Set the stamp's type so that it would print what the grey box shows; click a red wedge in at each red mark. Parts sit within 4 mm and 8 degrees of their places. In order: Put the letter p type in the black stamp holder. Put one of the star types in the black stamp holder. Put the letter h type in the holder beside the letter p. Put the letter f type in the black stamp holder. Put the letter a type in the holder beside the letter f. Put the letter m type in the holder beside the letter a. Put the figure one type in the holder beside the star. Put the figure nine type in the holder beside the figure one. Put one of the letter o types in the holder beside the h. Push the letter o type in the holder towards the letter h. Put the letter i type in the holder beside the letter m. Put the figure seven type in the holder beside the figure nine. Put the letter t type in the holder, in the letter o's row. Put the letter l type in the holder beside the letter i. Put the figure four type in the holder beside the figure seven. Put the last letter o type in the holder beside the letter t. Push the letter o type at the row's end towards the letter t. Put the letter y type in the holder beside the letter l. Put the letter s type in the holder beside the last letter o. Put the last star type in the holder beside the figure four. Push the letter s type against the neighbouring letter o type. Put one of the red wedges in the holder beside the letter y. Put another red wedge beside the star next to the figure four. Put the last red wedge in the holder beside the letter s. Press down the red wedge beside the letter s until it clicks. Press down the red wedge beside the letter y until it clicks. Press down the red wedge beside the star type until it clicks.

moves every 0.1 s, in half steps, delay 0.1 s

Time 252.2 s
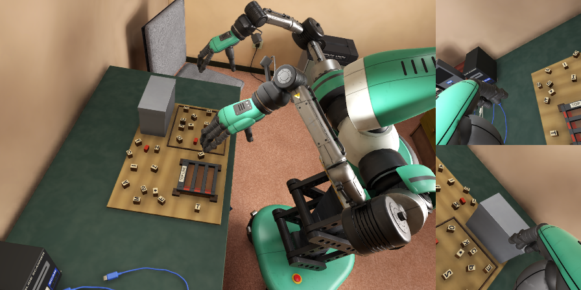C548 R519664487500600500402501482096t515488623i521606624m504606625r487607622l472604602e606648538 L524645385501600499598500519096t515512623i521394624m504394625r487393622l472396602e591628322

hold
R502494499 L503494501e496504500
R503480501e507476501 L504480500e488506504
R504462500499500503500e513454500 L504462500499500503500e487500509
R505450502e517434498 L504450500e489490513
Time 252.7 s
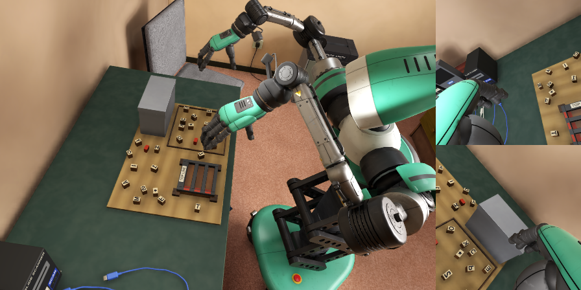C548 R519661487500600500402500482096t515488623i521606624m504606625r487607622l472604602e607645538 L525642385500600499598500519096t515512623i521394624m504394625r487393622l472396602e590629322

R504442500e518420495 L504442500e491480518
R502442499e515420494 L503442501e494476519
R500452500e511430494 L500454500e498476514
R498460501e510438497 L497462499e501474511
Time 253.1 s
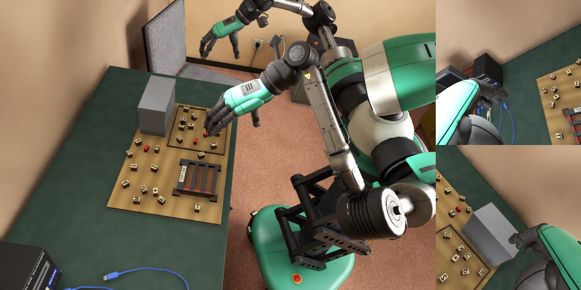C548 R520649487499600500402499482096t515488623i521606624m504606625r487607622l472604602e611630537 L526629385499600499598501518096t515512623i521394624m504394625r487393622l472396602e588625326

R497460499e510438497 L497462499e501474511
R499456498e509436495 L499458498e500472513
R500458500e507440496 L500460500e500476513
R500458500e504440495 L498460501e499476516
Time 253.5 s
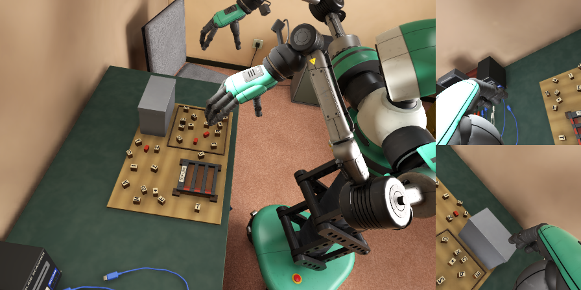C548 R520640487500600500402500482096t515488623i521606624m504606625r487607622l472604602e613616536 L525621385500600499598501518096t515512623i521394624m504394625r487393622l472396602e589619328

R497462499500500500500e504440495 L497462499e498480517
R497474499e503448496 L497474499501500497500e497488515
R497490499499500498500e499472498 L496490497e494504514
Re497494499 L497500499e494512510
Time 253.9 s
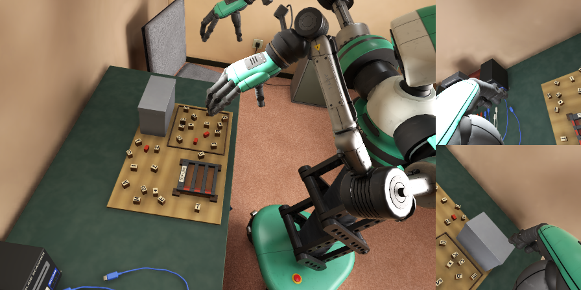C548 R519633487500600500402500482096t515488623i521606624m504606625r487607622l472604602e614604535 L525614385501600500598499518096t515512623i521394624m504394625r487393622l472396602e588615331

hold
hold
hold
hold
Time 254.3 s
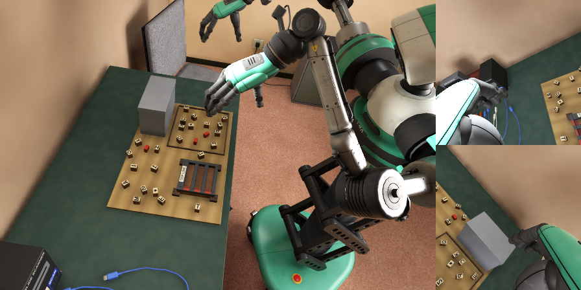C548 R519634487501600500402501482096t515488623i521606624m504606625r487607622l472604602e614604535 L524615385501600500598499518096t515512623i521394624m504394625r487393622l472396602e587617333

B502501500
R500498500 B509503500
B517505500
R494502497502500499500 B524507501
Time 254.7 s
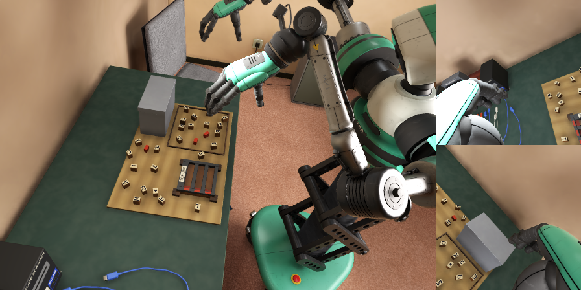C548 R518633486500600500402500482096t515488623i521606624m504606625r487607622l472604602e612604535 L524614385500600499598500518096t515512623i521394624m504394625r487393622l472396602e586617332

R491502496 B530509501
B535511501
B537512500
B537512500
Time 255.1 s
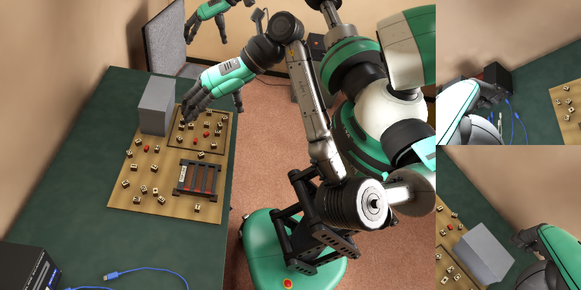C548 R505634479501600500402501482096t515488623i521606624m504606625r487607622l472604602e601603529 L511615377501600500598499519096t515512623i521394624m504394625r487393622l472396602e575617326

B535511501
B532510501
B527508501
B520506500
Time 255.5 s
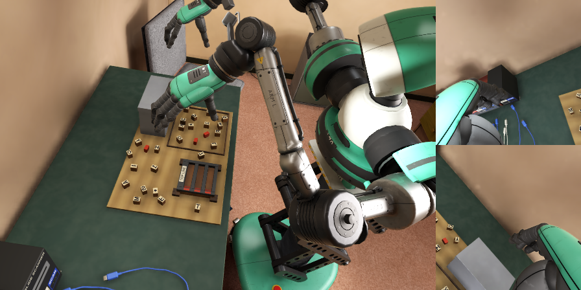C548 R491634472501600501402501482096t515488623i521606624m504606625r487607622l472604602e587603521 L497615370501600500598499519096t515512623i521394624m504394625r487393622l472396602e562617319

B512504500
hold
hold
hold
